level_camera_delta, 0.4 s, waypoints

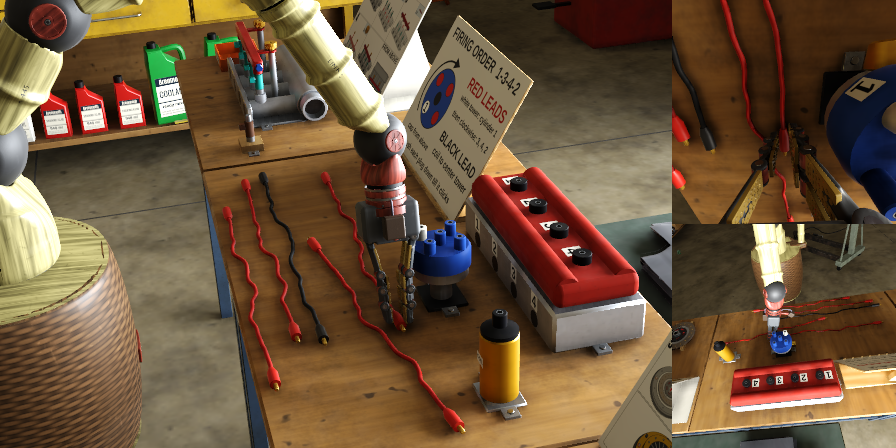R 37 924 1451, 4 97 -23, 98 1 22, 16. Camera 951, -3 47 88, 100 6 0

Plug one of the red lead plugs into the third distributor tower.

R506433499543517484484
